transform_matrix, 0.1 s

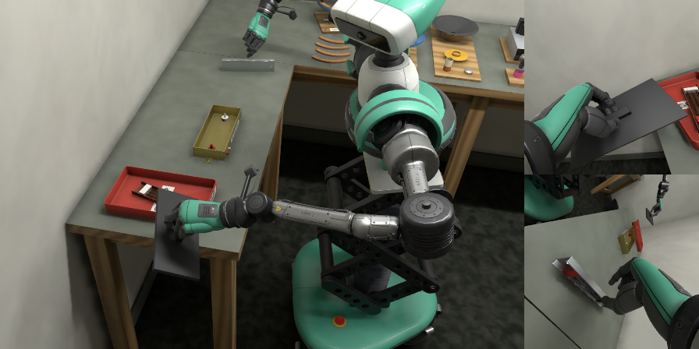R 421 -586 880, 50 3 -86, -5 100 0, 14, tips 15 27 124, 15 67 126, 7 43 74, -10 40 66, -21 39 59. L 550 356 941, 47 -22 -86, -88 -11 -46, 11, tips 15 -33 124, 23 -59 125, 6 -59 125, -10 -43 55, -22 -42 50. Base. Camera 385 1202 1850, -1 -75 -66, -100 -1 3
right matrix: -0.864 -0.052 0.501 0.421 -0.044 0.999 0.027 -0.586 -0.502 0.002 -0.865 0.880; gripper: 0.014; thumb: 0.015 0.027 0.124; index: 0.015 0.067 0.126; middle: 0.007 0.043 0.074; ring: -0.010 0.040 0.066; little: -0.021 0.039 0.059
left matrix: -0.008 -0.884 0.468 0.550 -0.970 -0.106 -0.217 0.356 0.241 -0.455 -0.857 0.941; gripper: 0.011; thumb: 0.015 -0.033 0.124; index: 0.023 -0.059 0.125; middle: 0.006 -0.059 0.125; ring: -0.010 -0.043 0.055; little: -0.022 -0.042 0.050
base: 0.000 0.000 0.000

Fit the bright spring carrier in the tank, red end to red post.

right matrix: -0.865 -0.049 0.500 0.421 -0.043 0.999 0.023 -0.586 -0.501 -0.002 -0.866 0.876; thumb: 0.014 0.026 0.124; index: 0.015 0.068 0.126
left matrix: -0.008 -0.884 0.468 0.550 -0.970 -0.106 -0.217 0.356 0.241 -0.456 -0.857 0.942; gripper: 0.000; thumb: 0.018 -0.051 0.118; index: 0.022 -0.049 0.121; middle: 0.006 -0.052 0.122; ring: -0.011 -0.043 0.055
